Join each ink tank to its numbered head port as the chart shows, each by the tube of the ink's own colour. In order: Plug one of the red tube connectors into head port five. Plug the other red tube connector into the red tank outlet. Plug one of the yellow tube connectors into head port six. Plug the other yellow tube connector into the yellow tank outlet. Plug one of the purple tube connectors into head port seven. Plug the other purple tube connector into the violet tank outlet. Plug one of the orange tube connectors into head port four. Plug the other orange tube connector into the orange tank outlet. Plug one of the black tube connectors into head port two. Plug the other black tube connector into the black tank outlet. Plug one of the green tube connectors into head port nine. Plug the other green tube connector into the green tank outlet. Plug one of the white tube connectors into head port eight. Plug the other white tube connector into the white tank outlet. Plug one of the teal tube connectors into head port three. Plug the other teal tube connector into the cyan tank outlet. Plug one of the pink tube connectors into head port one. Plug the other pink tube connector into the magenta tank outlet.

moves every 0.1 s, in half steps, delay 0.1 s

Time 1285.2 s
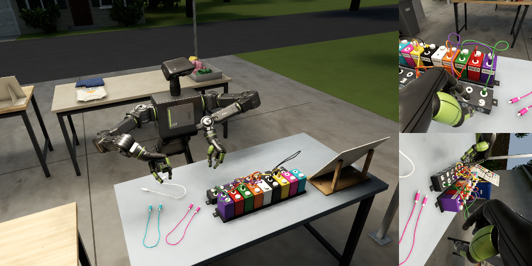C529 R456676472536571439586500551013t515527624i515566625m507543574r490540566l479539560e375668536 L510698519469584456418500557007t515469624i515437626m507456573r490460565l478460557e567642594

R471504509500538500500 L503486480513534489500l500500501e502482510
R473506508500538500500 L503486480513534489500
R473504508500538500500 L503484480510532488500
R473504508500536500500 L502486482510532486500l501501501
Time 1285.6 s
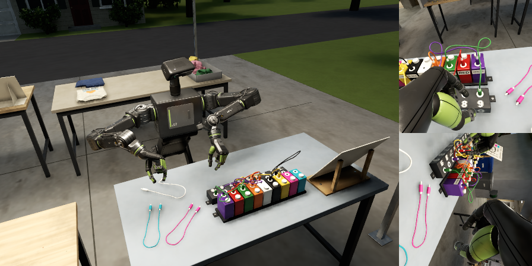C529 R449678473517571432597500525013t515527624i515566625m507543574r490540566l479539560e366667542 L510696514468591473435500576013t515473624i516434625m507456574r490460566l478460559e568639596

R473504508500536500500 L502486482510534486500
R473504508498538501500 L501486480510534486500
R473504508498538501500 L501486480507532485500
R471504507500538500500e488490509 L502488482506532483500
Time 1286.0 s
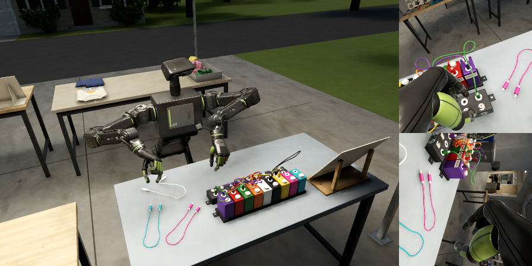C529 R442680474497570429600500497013t515527624i515566625m507543574r490540566l479539560e361666545 L511693510473595487456499590013t515473624i516434625m507456574r490460566l479461559e567638595

R472504506500538500500 L502488482504532483500
R472502506500538500500 L500486483504534483500
R472504506500538500500 L500488483504534483500
R472504506500538500500 L500488483502532482500
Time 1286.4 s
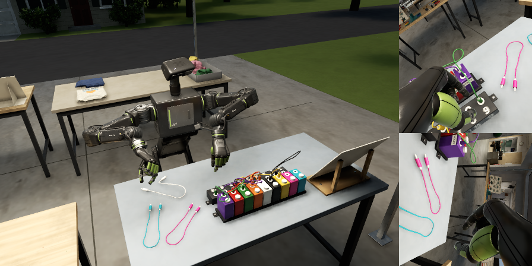C529 R435681475478571433595500468013t515527624i515566625m507543574r490540566l479539560e359665547 L511691506483599497479500598013t515473624i516434626m507456574r490460566l479461559e564638592

R472506506500538500500 L500486483500532483500e482496486
R472506506499538503500 L500486483500532483500
R472504506499538503500 L500486483499532481500
R474504505500538500500 L501488485497532482500
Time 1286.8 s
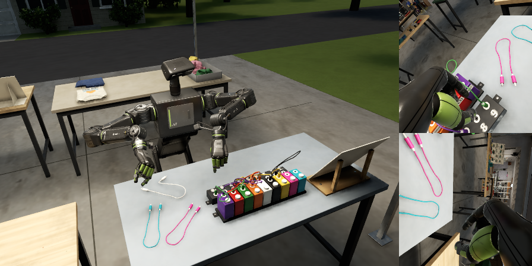C529 R428683476459571442582500443013t515527624i515566625m507543574r490540566l479539560e360666546 L511689501496600500504500600013t515473624i516434625m507456574r490460566l479461559e560637589

R474504504500538500500 L501488485496534482500
R472504504501538502500 L501488485496534482500
R472504504501536502500 L501488485496532482500
R472504504498536501500 L501488487494532483500
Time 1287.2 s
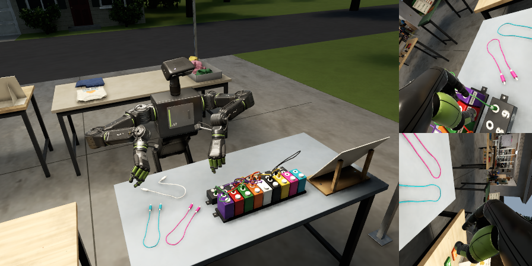C529 R421685477445571456562500422013t515527624i515566625m507543574r490540566l479539560e363666543 L512687497510599497529500596013t515473624i516434626m507456574r490460566l479461559e557639586

R472506504498538501500 L501486487492532484500
R471504502501538502500 L501488487492532484500
R471504502501538502500e518496487 L501490487491532486500
R469504503501538502500 L501488487491532486500e493506494
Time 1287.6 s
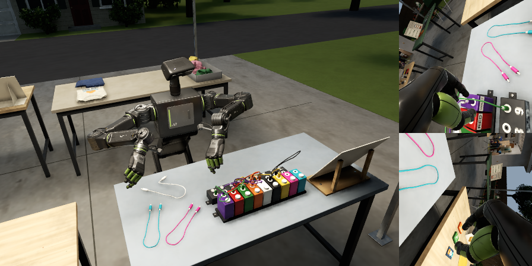C529 R414686478435571474538500407013t515527624i515566625m507543574r490540566l479539560e367667541 L512684493520597488551500586013t515473624i516434626m507456574r490460566l479461559e555640584

R469504503498538501500 L501488487488532485500e493504494
R469504503498536501500 L501486487486532486500e498508494
R469506503501536502500 L504490488489534487500e498512494
R471504502501538502500 L504488488487534488500e500516494
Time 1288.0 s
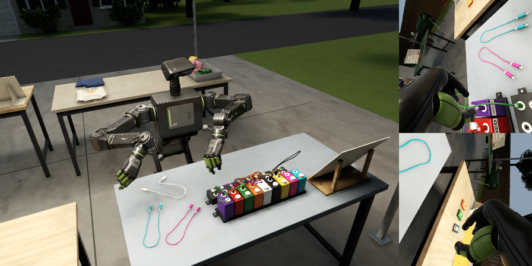C529 R406688479430571493510500401013t515527624i515566625m507543574r490540566l479539560e370666539 L512682489525593474571500571013t515473624i516434626m507456574r490460566l479461559e555642583

R471504502500538500500e516484492 L504490488485532489500e502520495
R471504502498534501500e509458495 L506488487486532490500e503522497
R474500504498530501500e507452497 L504488488486532490500e500522496
R484498504500518500500e507470497 L504490488484532491500e500522494
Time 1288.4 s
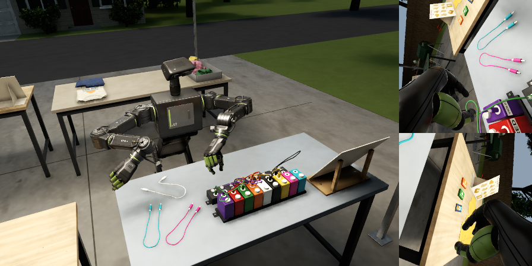C529 R400690480430571512483500401013t515527624i515566625m507543574r490540566l479539560e373662537 L513680485524588459586500551013t515473624i516434625m507456574r490460566l479461559e555645583

L504490488483534494500e500522494
L506490487483534494500
L506490487483532494500
L506488487483532496500
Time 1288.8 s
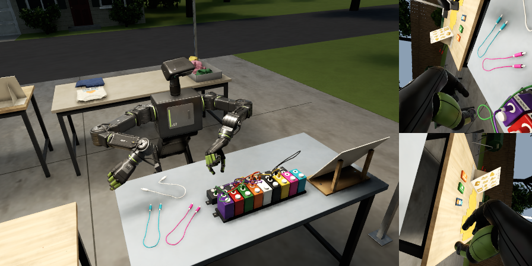C529 R398690480431571516478501402013t515527624i515566625m507543574r490540566l479539560e373658537 L513678481516581443596500528013t515473624i516434625m507456574r490460566l479461559e556650582

L506490487484532497500
L506490487482532498500
L505492490484528497500
L503494497491516499500
